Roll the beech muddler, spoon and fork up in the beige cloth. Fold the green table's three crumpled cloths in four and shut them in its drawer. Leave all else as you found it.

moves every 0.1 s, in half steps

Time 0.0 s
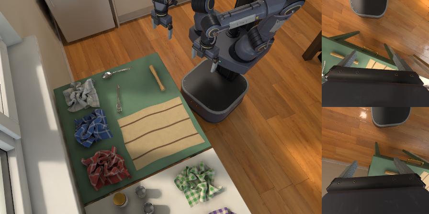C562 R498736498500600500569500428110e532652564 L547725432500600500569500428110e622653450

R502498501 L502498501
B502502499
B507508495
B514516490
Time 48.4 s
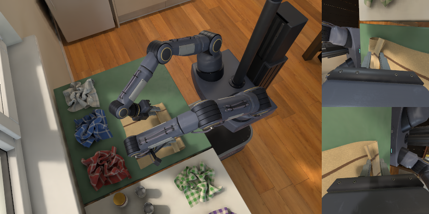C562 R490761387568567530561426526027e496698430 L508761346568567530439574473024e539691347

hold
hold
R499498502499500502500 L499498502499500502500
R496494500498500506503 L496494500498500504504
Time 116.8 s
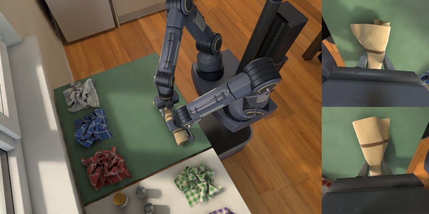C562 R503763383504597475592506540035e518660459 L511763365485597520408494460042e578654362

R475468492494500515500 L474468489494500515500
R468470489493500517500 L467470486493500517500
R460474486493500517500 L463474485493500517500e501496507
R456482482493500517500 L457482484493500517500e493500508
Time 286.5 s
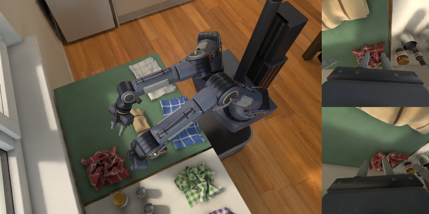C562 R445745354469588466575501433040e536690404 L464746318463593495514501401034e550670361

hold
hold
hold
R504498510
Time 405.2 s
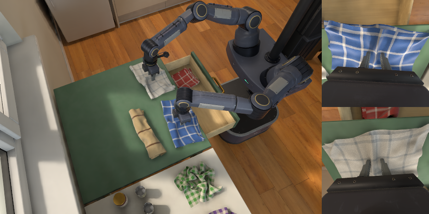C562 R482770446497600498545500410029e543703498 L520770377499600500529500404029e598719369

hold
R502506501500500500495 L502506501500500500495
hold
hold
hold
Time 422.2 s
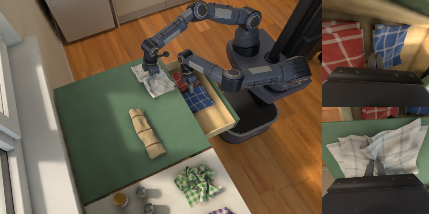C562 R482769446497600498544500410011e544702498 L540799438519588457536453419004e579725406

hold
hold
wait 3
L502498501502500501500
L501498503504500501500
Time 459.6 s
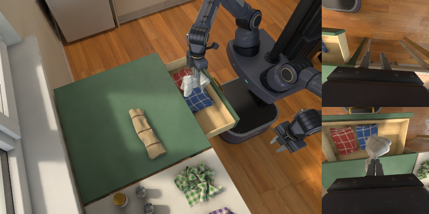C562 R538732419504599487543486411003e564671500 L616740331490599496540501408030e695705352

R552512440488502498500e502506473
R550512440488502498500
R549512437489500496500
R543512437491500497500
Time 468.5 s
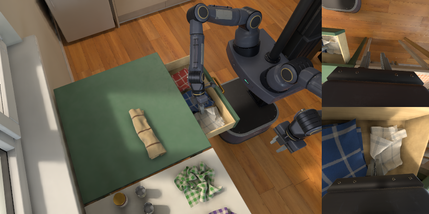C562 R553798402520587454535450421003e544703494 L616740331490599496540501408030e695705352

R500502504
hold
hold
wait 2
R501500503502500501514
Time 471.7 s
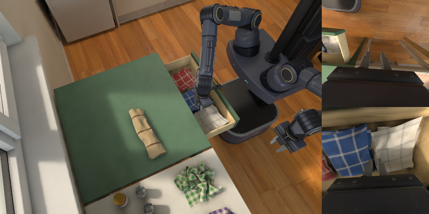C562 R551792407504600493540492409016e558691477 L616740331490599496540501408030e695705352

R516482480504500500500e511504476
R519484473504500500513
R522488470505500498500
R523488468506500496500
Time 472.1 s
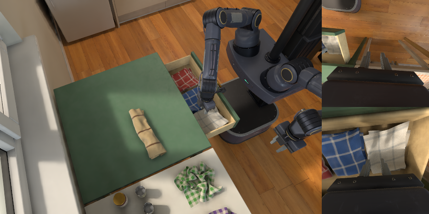C562 R555789401505600497539495408029e561692472 L616740331490599496540501408030e695705352

R522492470505498498500
R521496472505498498506
R519498473
R519500473503500499500
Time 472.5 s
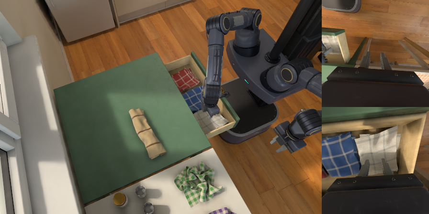C562 R559788395507600500540497408035e564695465 L616740331490599496540501408030e695705352

R518504475503500497500
R518506475503500497505
R518508475503500499500
R517510477503500499500
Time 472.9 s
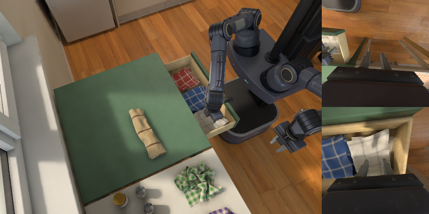C562 R564790388508600503540500408040e567700459 L616740331490599496540501408030e695705352

R516510480
R513508483501500498500
R509506488
R504504495
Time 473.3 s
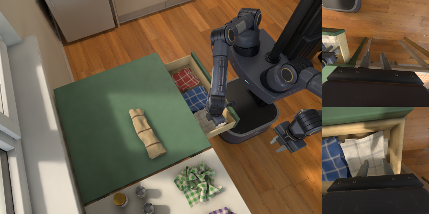C562 R566792385509599504540500408040e570704455 L616740331490599496540501408030e695705352

R503500499500500500500
hold
hold
hold
R501492503
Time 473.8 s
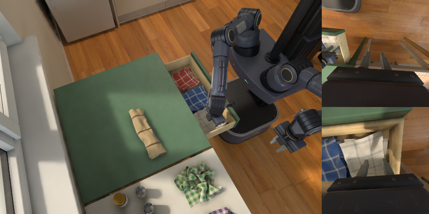C562 R566792384509599504540500408040e570704455 L616740331490599496540501408030e695705352

R501484503
R500472504499500502500
R500460506499500504500
R500450511499500504500
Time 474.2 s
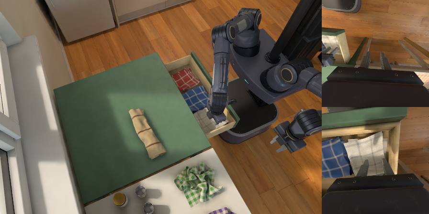C562 R566785385508600504540500408040e571701456 L616740331490599496540501408030e695705352

R501442515499502504496
R501444522499502504500e497462526
R499450525498500506500
R498456529498500506506
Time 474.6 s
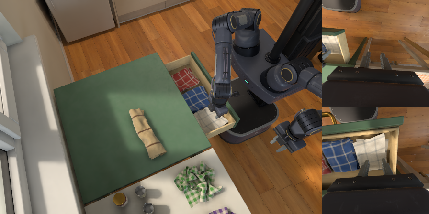C562 R566774389504600502540500408036e570692462 L616740331490599496540501408030e695705352

R501458532499500504500
R500462540499500504500
R498464546499500504494
R497468554499500504500
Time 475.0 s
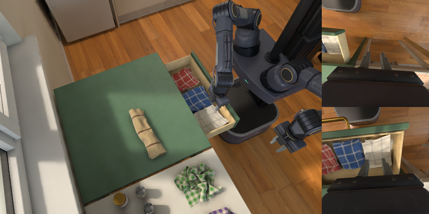C562 R565766398501600501539500408034e570682470 L616740331490599496540501408030e695705352

R499470559499500504500
R499474566498500506500
R497480565
R497486559499500502500
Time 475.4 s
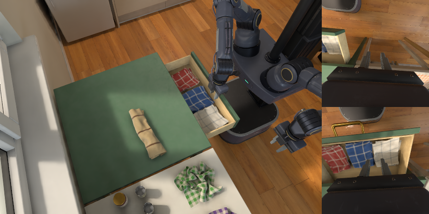C562 R564762410498600499540500408030e570673482 L616740331490599496540501408030e695705352

R498490551499500502500
R501494539
R500496523499500502500
R500498511
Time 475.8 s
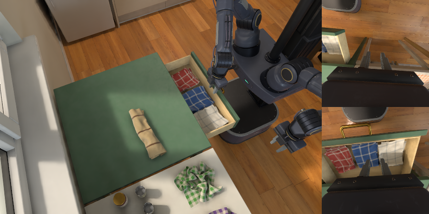C562 R564761418497600498540500408030e571669489 L616740331490599496540501408030e695705352

hold
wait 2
R505498508e496502505
R510498514499500502500
R518498526
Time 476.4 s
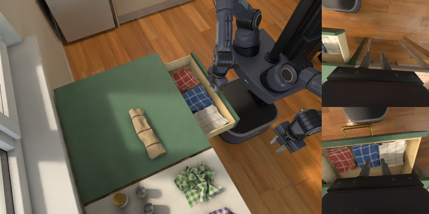C562 R565761419496600498540500408030e571668491 L616740331490599496540501408030e695706352

R527500538499500504500
R538502548498500506500
R542504554498500506500
R544506555498498506500
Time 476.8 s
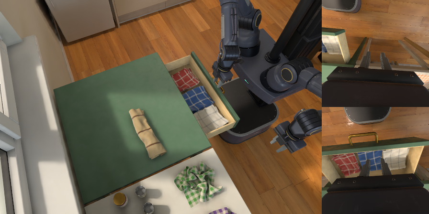C562 R571762429493600497540500408030e575663498 L616740331490599496540501408030e694705352

R541508551498498506500
R538510546499500504500
R537514544499500504500
R533518538
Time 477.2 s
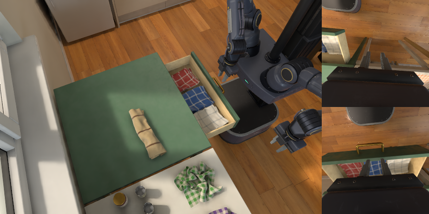C562 R578764437490599496540500408030e581658504 L616740331490599496540501408030e694705352

R532526535499500502500
R532544535499500502500
R529556530499500502500e497506473
R523564524e490514458
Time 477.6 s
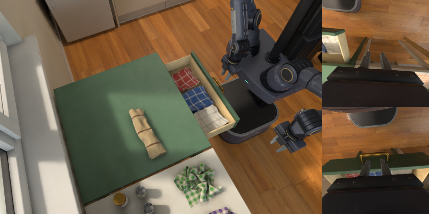C562 R586773445488599495540500408030e582658501 L616740331490599496540501408030e694705352

R517568517e492518446
R509566510e495520438
R502562505499500502500e495524438
R497552501
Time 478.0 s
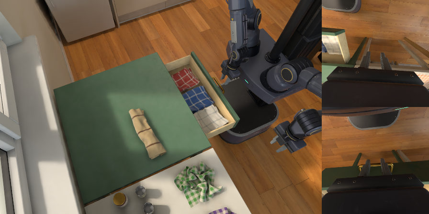C562 R588786448488599495540500408030e581662489 L616740331490599496540501408030e694705352

R497542501
R498528499
R498518499
hold
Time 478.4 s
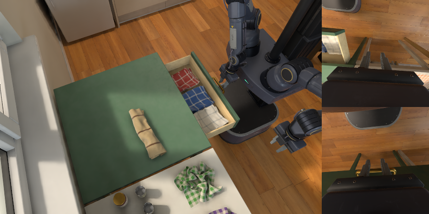C562 R587794447487599495540501408030e581666482 L616740331490599496540501408030e694705352

hold
hold
R499500502
R496500500
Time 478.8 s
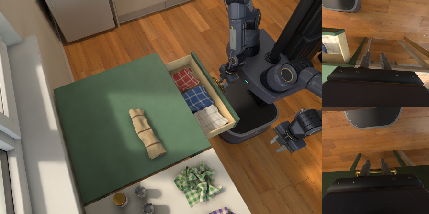C562 R587795447487599495540500408030e581666481 L616740331490599496540501408030e694705352

R492500499
R488500498
R485500494499500502500
R481500493
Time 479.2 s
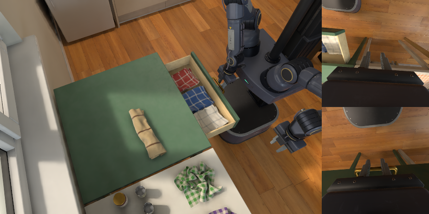C562 R584795446486599495540501409030e580667482 L616740331490599496540501408030e694705352

R476502491497500503500
R470502489
R466502487499500504500
R464502487498500506500
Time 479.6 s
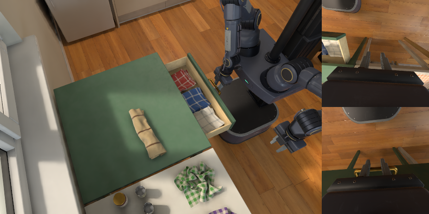C562 R579795444485599493540500409030e577668482 L616740331490599496540501408030e694706352

R464502487498500506500
R464502487496502505500
R464500487496502505500
R464500487497500507500
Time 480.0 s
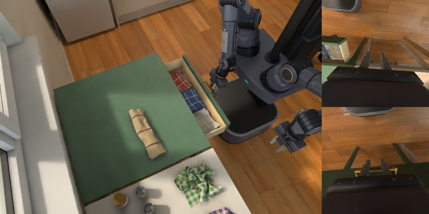C562 R571796440481598491540499408030e576669481 L616740331490599496540501408030e694706352

R464500489497500507500
R466500487497500507500
R464500487497500509500
R466498487497500509500
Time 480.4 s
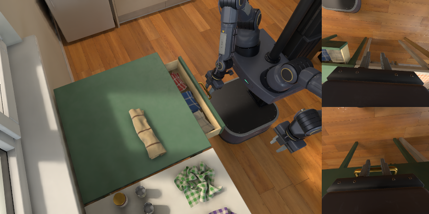C562 R563796437475596489540500408030e576670480 L616740331490599496540501408030e694705352

R466498487497500509500e496506494
R464498487495500509500e493508495
R464498487495502507500e498506493
R464498487497500507500e500506489
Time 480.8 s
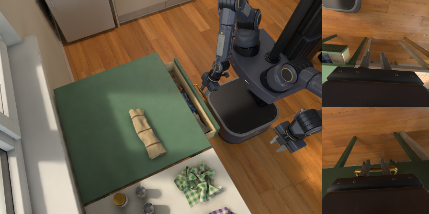C562 R555796433470594487540500408030e576671478 L616740331490599496540501408030e694705352

R466498487497500507500e500508489
R466498487497500509500e497508490
R464500487497500509500e497508490
R464500489495500507500e497508490
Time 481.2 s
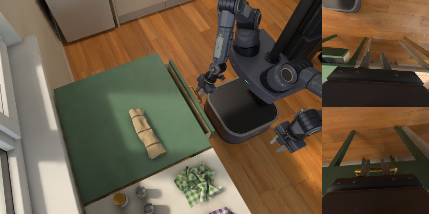C562 R548796430464592484540500409030e575673476 L616740331490599496540501408030e694705352

R466498487495500507500e496508492
R466498487497502507500e496510492
R464498489497502507500e496510492
R464498487497500507500
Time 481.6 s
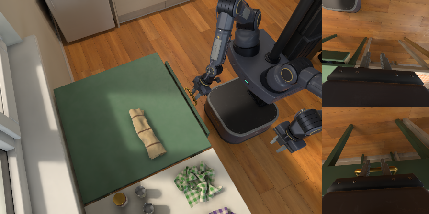C562 R540796427459590482540500408031e574675475 L616740331490599496540501408030e694706352

R466498487497500507500
R469498491496500505500
R473498492496500505500
R477498494498500506500
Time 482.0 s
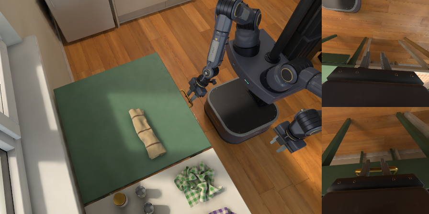C562 R534796424456588481540500408030e573677473 L616740331490599496540501408030e694706352

R483498494499500504500
R487498495
R491498497499500502500
hold
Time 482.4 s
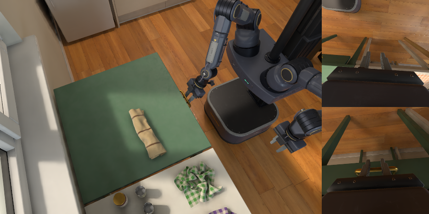C562 R531796423455587480540500408030e573678472 L616740331490599496540501408030e694706352

R500498500
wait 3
R500498500
R498498499
R496498500
R496498500
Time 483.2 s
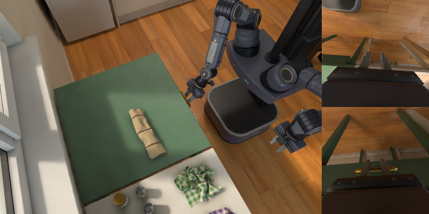C562 R531796423454587480540500408030e573678472 L616740331490599496540501408030e694706352

R496498500497500501500
R494498498
R494498498
R492498499
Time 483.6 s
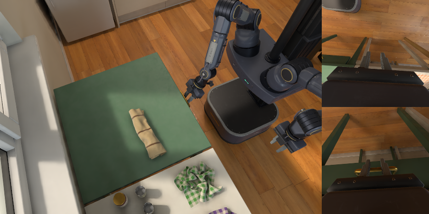C562 R530796422454586480540500409030e572679472 L616740331490599496540501408030e694706352

R494498500
R494498500
R496498499
R496500499
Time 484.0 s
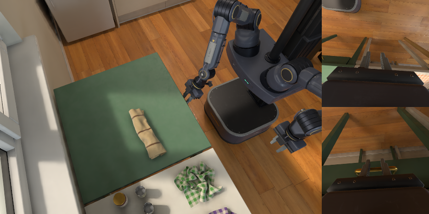C562 R528796422454586479540500408030e572679472 L616740331490599496540501408030e694706352

R496500500
R494500500
R494498498
R496498499
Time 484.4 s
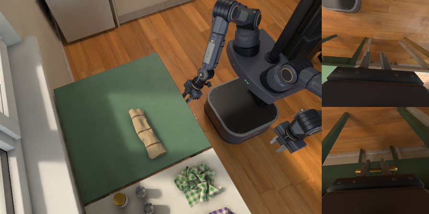C562 R527796421454586480540500408030e571680473 L616740331490599496540501408030e694706352

R496498500
R492498499
R490498498
R501498503500500500500
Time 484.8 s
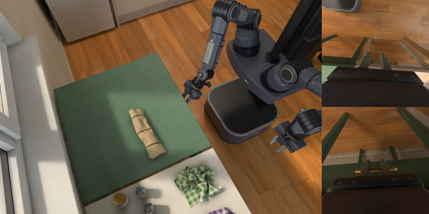C562 R527797421455587480541500409030e570680473 L616740331490599496540501408030e694706352

hold
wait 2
R499498502
hold
R499498502499502502500
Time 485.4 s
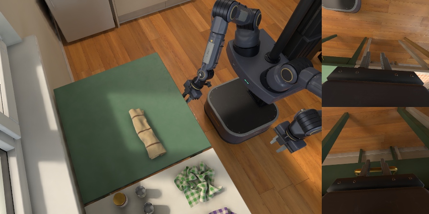C562 R527797421455587480541500409030e570680473 L616740331490599496540501408030e694706352

R505496504
R510494508498502499503
R522490515500502496500
R533486521502502494507
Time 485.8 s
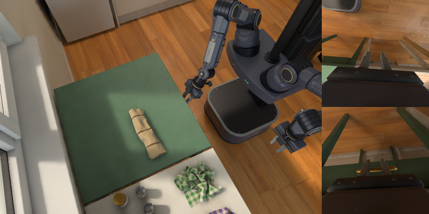C562 R529796422455587480539499408030e571678473 L616740331490599496540501408030e694706352

R539478527502500494500
R541472534503500493510
R535466543503500493500
R529460549505500491500
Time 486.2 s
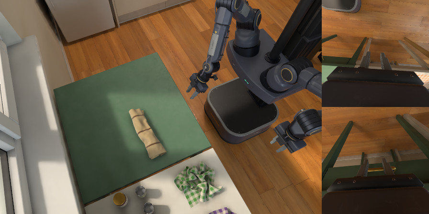C562 R537790429459589482539499408040e574671481 L616740331490599496540501408030e694706352

R523456553505500491500
R517452558503500491506
R513450562503500491500
R509450563503500493500
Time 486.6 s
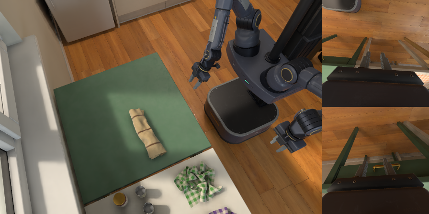C562 R540780441465592485539500408046e574664497 L616740331490599496540501408030e694706352

R504450563503500493500
R502452563503500493505
R500454564503500493500
R499456561503500493500
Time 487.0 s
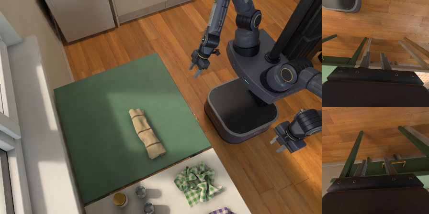C562 R541770454470594486539499408051e578659514 L616740331490599496540501408030e694706352

R496458563503500493500
R495460560503500493504
R492462563502502494500
R492462563504500495500
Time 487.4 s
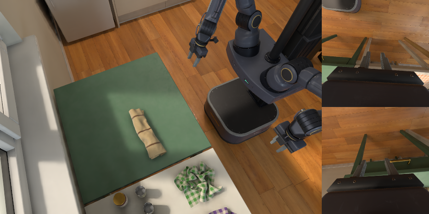C562 R539761467474596488539499408055e585656528 L616740331490599496540501408030e694706352

R491462565504500495500
R489464564502500494505
R487466563
R484468565501500496500
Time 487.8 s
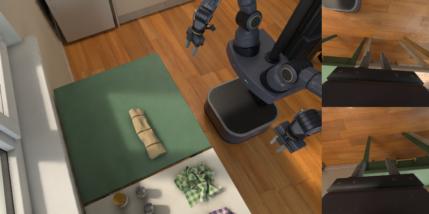C562 R536753481478597490539499408060e593654536 L616740331490599496540501408030e694706352

R485472556501500496500
R487478546501500496500
R491484535
R494490521
